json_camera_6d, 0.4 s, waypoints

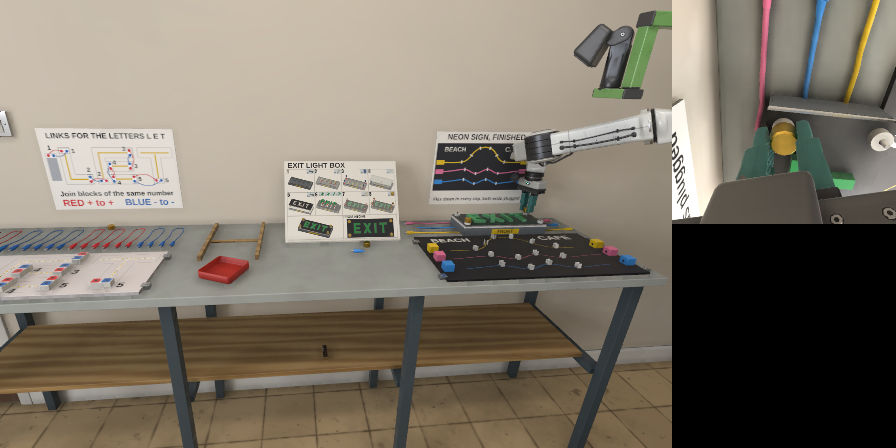R 786 -64 1503, -2 93 36, 40 34 -85, 24. Base. Camera 537, 2 -93 -36
{"arm": {"position": [0.786, -0.064, 1.503], "rotation": [0.917, -0.125, 0.380, 0.399, 0.336, -0.853], "gripper": 0.024}, "base": [0.000, 0.000, 0.000]}

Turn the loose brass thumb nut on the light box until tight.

{"arm": {"position": [0.787, -0.063, 1.502], "rotation": [0.984, -0.044, 0.174, 0.178, 0.355, -0.918], "gripper": 0.039}, "base": [0.000, 0.000, 0.000]}
